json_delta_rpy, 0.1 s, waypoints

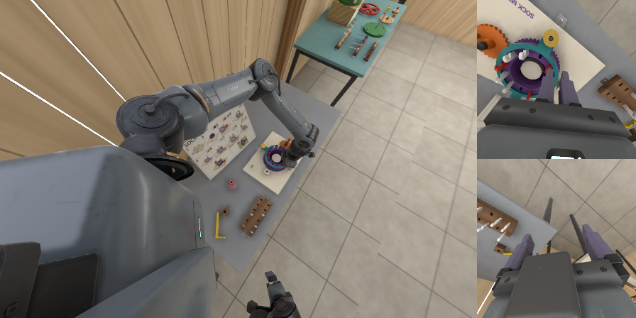R 253 -197 220, 0 0 -100, 0 -100 0, 94. L 479 309 131, 0 0 -100, -38 -93 0, 14. Base. Head 80 68. Camera 170 56 954, 6 37 -93, 98 -17 0

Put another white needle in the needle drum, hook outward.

{"right": {"position": {"x": 0.3, "y": -0.1, "z": -0.2}}, "left": {"position": {"x": -39.9, "y": -53.9, "z": 0.0}, "rotation": {"roll": -0.1, "pitch": 0.1, "yaw": -0.5}, "grip": 0.19}, "base": {"forward": -0.1, "left": 0.0, "turn_left": 0.0}, "head": {"pan": -0.1, "tilt": 0.0}}
